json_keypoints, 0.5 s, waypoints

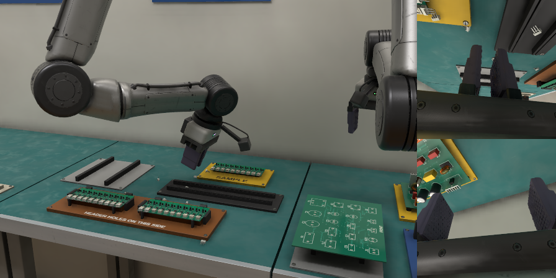R 215 -239 953, 13 -4 -99, 26 97 0, 94. L 152 165 856, 4 36 -93, -99 11 0, 15. Base. Camera -724 -172 1186, 91 31 -28, 32 -95 0
{"right": {"points": [199.4, -234.1, 1071.5, 199.6, -293.7, 952.8, 229.4, -183.6, 952.3]}, "left": {"points": [147.5, 121.4, 967.6, 134.8, 167.1, 856.0, 169.7, 163.2, 855.9]}, "base": [0.0, 0.0, 0.000]}

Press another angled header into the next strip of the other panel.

{"right": {"points": [199.7, -234.4, 1071.9, 200.2, -293.7, 953.0, 229.7, -183.6, 952.8]}, "left": {"points": [223.8, 106.1, 944.0, 192.1, 154.4, 837.4, 225.9, 163.9, 837.5]}}
